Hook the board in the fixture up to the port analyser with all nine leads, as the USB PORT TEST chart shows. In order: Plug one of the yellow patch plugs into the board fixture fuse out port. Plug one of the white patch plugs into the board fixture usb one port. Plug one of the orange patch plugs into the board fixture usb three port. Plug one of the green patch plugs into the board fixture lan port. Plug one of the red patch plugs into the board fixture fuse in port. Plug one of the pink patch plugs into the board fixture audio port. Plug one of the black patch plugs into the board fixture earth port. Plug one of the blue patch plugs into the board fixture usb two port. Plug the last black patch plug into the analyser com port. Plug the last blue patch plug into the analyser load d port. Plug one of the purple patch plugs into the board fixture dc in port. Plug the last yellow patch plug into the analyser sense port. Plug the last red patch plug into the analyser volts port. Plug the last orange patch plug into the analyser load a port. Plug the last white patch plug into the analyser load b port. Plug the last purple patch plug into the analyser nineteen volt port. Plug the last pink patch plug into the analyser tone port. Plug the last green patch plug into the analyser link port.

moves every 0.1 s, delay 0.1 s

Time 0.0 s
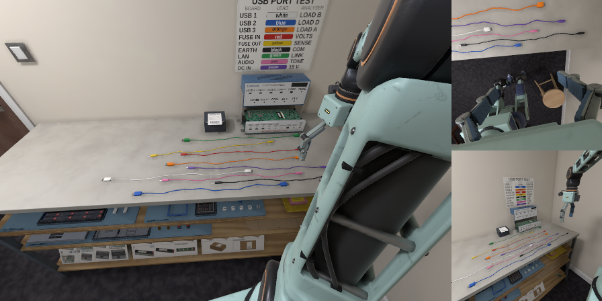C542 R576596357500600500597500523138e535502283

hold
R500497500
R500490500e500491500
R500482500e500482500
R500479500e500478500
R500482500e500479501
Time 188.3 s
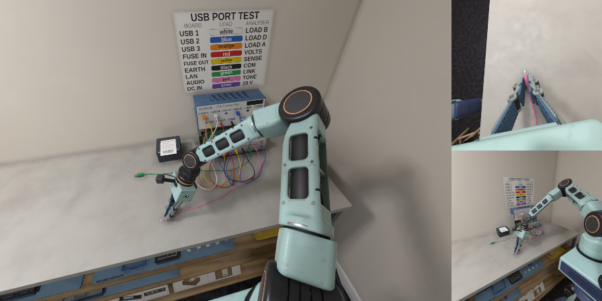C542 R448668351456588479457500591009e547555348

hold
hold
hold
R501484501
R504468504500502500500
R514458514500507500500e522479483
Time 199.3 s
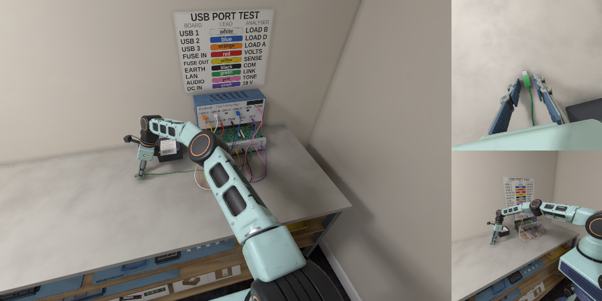C542 R404668406461592492481500598027e491586349

hold
hold
hold
hold
hold
R502486496
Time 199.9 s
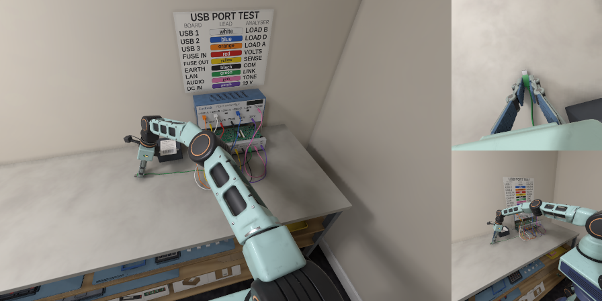C542 R404668406460592492481500598013e492586349

R507469493500501500500
R519454495500505500500e534456506
R530452498499509500500e543454504
R541456505499513500500
R549462511499515500500
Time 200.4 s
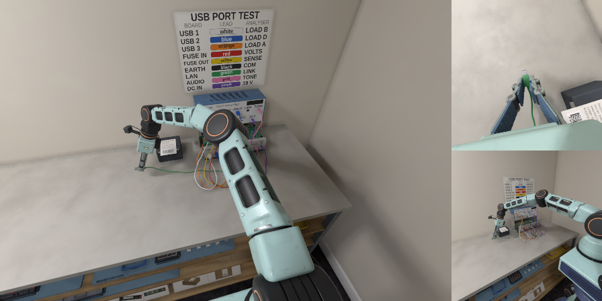C542 R412652403460592496489499599013e505568351

R552467514499516500500
R553469516499517500500
R552470517499517500500
R552469518499517499500
R551471519499517499500e528477485
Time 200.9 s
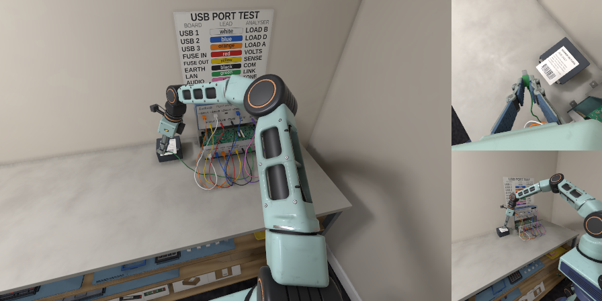C542 R440633411460591508520500598013e528547346

R552473521500517499500
R554478523500518500500
R554483524499518500500
R555488523499518500500
R557490524500519499500
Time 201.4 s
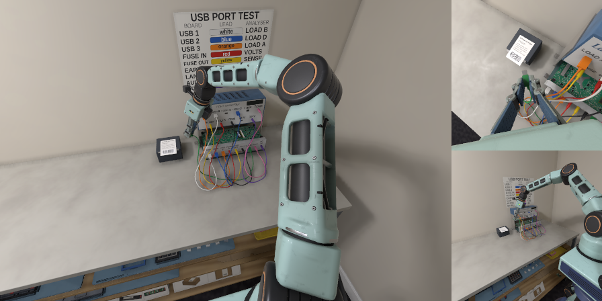C542 R468620422465591520551500586013e542536338

R557491524500520499500e515494491
R557492525500520500500
R558493525500519500500
R558492525500520499500
R557491524500520499500
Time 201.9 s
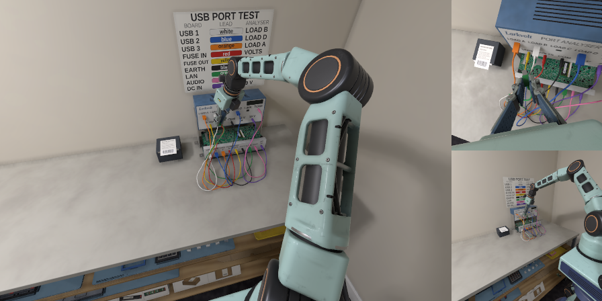C542 R500615434474592531578501562013e550533333

R557492525501520499500
R556495526501519500500
R552500528500518500500
R536509527500513499500
R517517524501507499500
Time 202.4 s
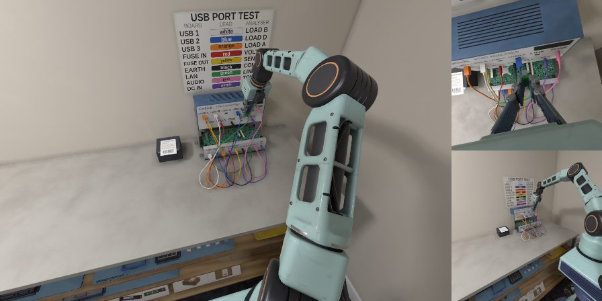C542 R531612448487592538595501530013e552537336

R504516517501503499500
R500511511
R498505507
R499502506
R499500504
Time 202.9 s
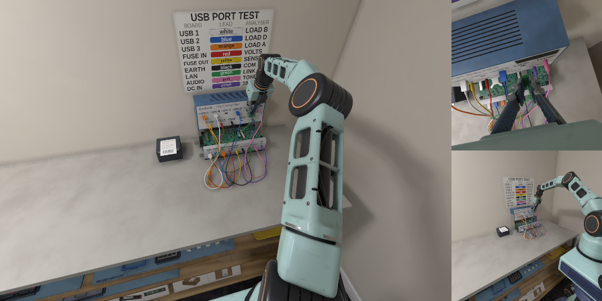C542 R535619456490592539597500523013e550546342

R499500503
hold
hold
hold
hold
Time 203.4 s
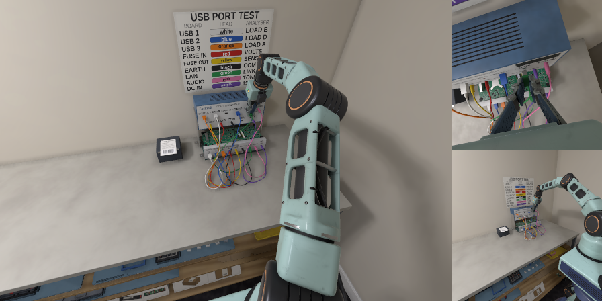C542 R535619458490592539597500524013e549547343

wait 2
R500498501
R499498503
R499499505
R499501506
R499501506
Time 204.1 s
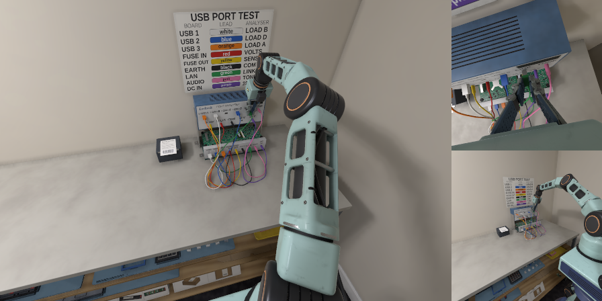C542 R535618459490592539597500524013e548549344

R498499506501501500500
R498499507502501500500
R498499508
R499499508502500500500
R498499509503500500500
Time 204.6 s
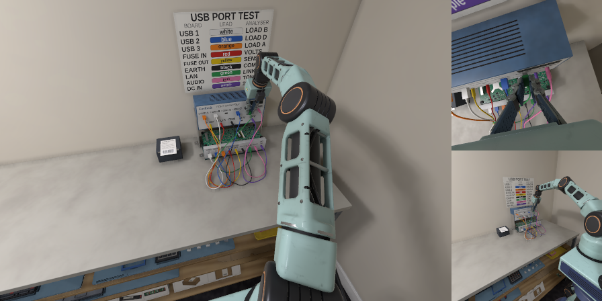C542 R534618461491592538597500523013e546552347

R498498510
hold
R499498506
hold
hold
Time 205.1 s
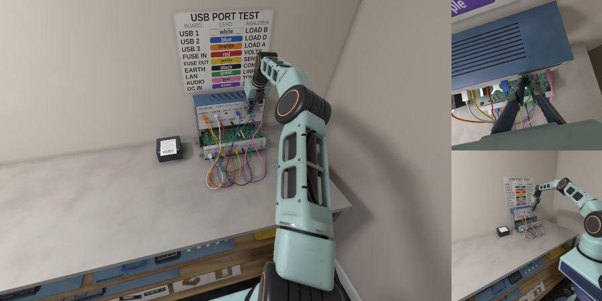C542 R534618463491592539597500523013e545554348

R500499502
R500499498501500500500
R500499498
R500499498
hold
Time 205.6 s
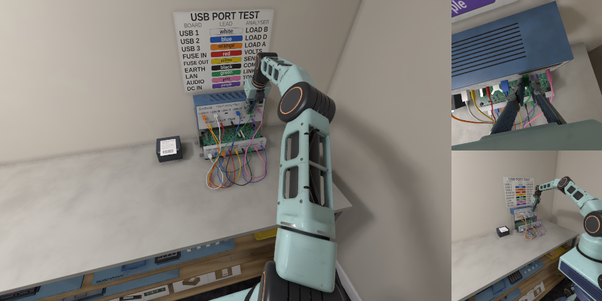C542 R534618462491591540597500523013e546552346

hold
R500499499500500500500
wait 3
R500499499500500500510
R500499499500500500508
hold
hold
R500496498
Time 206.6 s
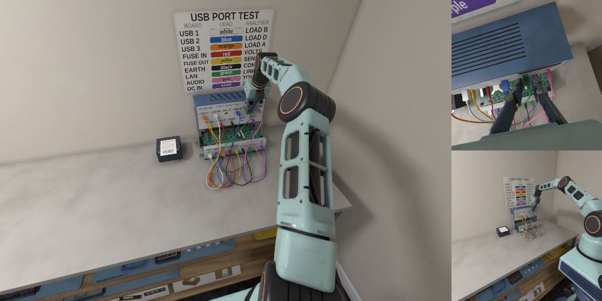C542 R534618462491591540597500523021e546552346

R500483492499499500500
R496470483498499500500
R487463472498500500500
R478465463497500500500
R472469458496500499500
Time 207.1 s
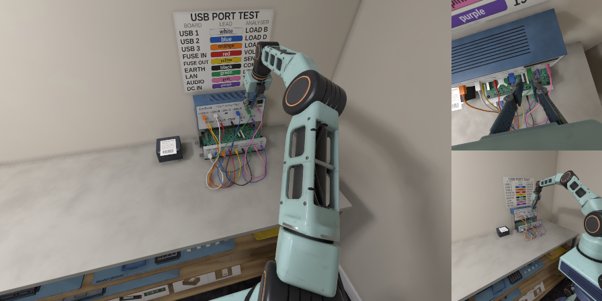C542 R530605453491592538597500523021e546537337

R469474457496500499540
R468476457496500499540
R469478459495500500540
R473482465496500500540
R480487474497500500540
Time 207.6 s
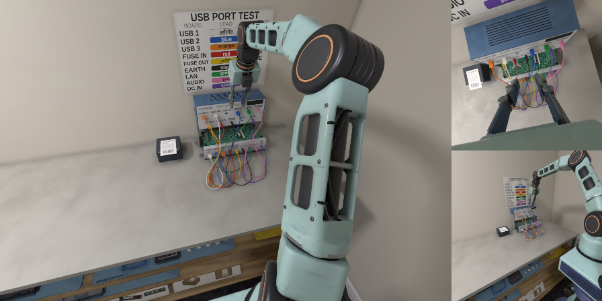C542 R515592432492594533597500523047e541522324

R487491483497499500540
R493495490498499500540
R497498496499500500540
R499499499499500500534
hold
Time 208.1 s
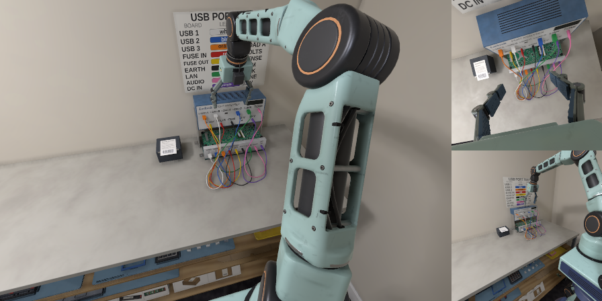C542 R508588423493595530597500523118e539517318

R500501501500500500500
hold
hold
hold
hold
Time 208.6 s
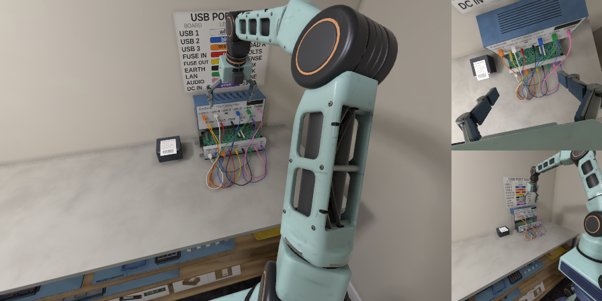C542 R508588423493595530597500523138e539517319

hold
hold
hold
hold
hold
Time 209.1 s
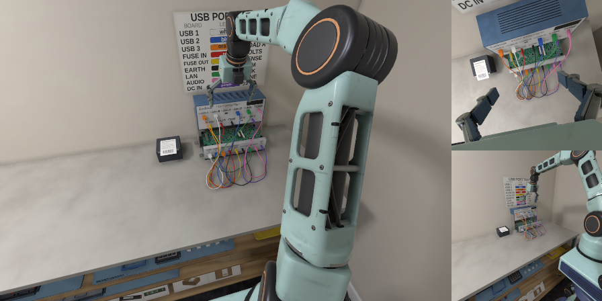C542 R508588423493595530597500523138e539517319

done
